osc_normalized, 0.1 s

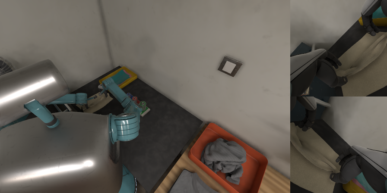R 594 -50 37, 1 0 -100, 81 59 1, 40, tips 15 19 124, 21 75 125, 4 74 125. L 493 92 39, 2 1 -100, -82 -58 -2, 40, tips 15 -19 124, 21 -74 125, 4 -74 125. Base. Camera -204 -274 903, 64 -10 -76, -15 -99 1

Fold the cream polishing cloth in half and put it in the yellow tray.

[-0.004, -0.002, 0.005, 0.000, 0.000, 0.000, -0.01, 0.000, -0.017, 0.000, 0.000, 0.020, 0.000, 0.000, 0.018, 0.000, -0.002, -0.001, 0.003, 0.000, 0.000, 0.000, -0.01, 0.000, 0.020, 0.000, 0.000, -0.018, 0.000, 0.000, -0.020, 0.000, 0.000, 0.000, 0.000]
